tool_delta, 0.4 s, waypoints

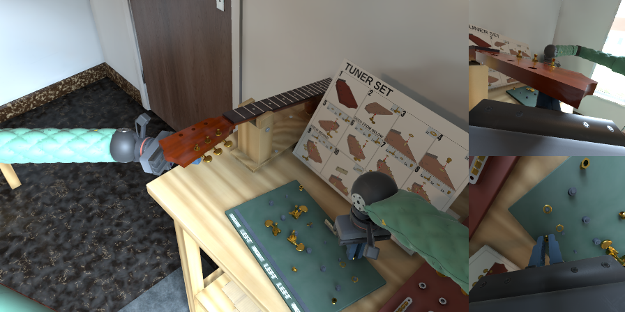R 266 869 547, 0 100 0, -99 0 -13, 9. L -99 746 730, 91 -16 -39, -40 0 -92, 0. Base. Camera 1719, -1 71 70, 100 1 0

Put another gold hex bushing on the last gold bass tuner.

R428607410500500446491 L503500500500502500500 B500500500
